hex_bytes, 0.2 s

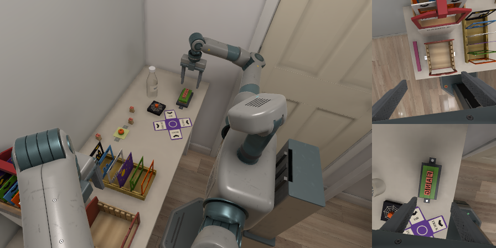R 118 824 996, 0 100 0, 95 0 -30, 80. L -186 584 191, 0 100 0, 29 0 96, 128. Base. Camera 989, 9 76 64, 99 -11 0

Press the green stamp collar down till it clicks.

done
